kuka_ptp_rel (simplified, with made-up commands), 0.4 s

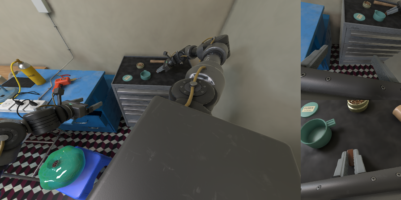R joints 80 99 -114 68 -14 39 -110, 376 -785 20, 72 17 -68, 23 -97 0, 14. L joints 62 -3 -60 87 -54 -25 -110, 521 -228 118, 19 -83 -53, -97 -23 0, 105. Torso joints 684. Camera 85 -69 536, 29 -57 -76, -89 -46 0

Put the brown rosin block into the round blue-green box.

R: PTP_REL {A1 -3.33, A2 2.70, A3 17.45, A4 4.15, A5 -17.31, A6 -1.61, A7 -7.19}
R: GRIP(11.3)
L: PTP_REL {A1 0.50, A2 -0.13, A3 0.25, A4 0.02, A5 -0.51, A6 0.07, A7 0.60}
SET_torso({t1 -4.8})
